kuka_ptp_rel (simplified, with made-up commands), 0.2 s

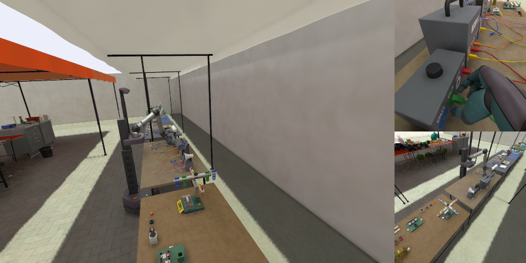R joints -12 59 11 108 81 -56 32, 549 29 54, 60 -1 -80, -1 -100 0, 16, tips 15 25 124, 15 69 125, 6 43 71, -10 41 61, -21 39 56. Torso joints 752. Base. Camera 226 -2296 882, 28 92 -27, 95 -30 -5

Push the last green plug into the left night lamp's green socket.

PTP_REL {A1 -0.55, A2 -2.67, A3 0.76, A4 2.71, A5 0.87, A6 -0.60, A7 -0.07}
GRIP(15.1)
SET_little({little_x -0.4, little_y -0.2, little_z 2.2})
